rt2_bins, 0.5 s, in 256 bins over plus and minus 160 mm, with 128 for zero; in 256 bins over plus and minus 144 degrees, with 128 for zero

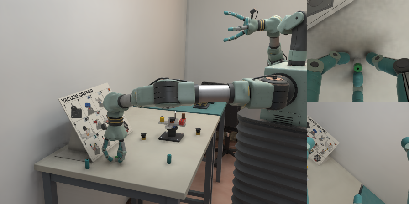R 424 -217 561, 82 57 -7, 58 -81 12, 142, tips 0 -82 147, 71 41 147, -71 41 147. L 582 450 17, 0 0 -100, 36 -93 0, 31, tips 0 24 147, 20 -12 146, -21 -12 147. Base. Camera -241 1242 538, 60 -76 -24, -78 -62 1

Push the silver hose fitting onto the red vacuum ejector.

0 128 128 128 128 128 128 0 128 128 128 128 128 128 128 128 128 128 128 128 128 128 128 225 128 120 128 123 130 128 134 132 128 128 128 128
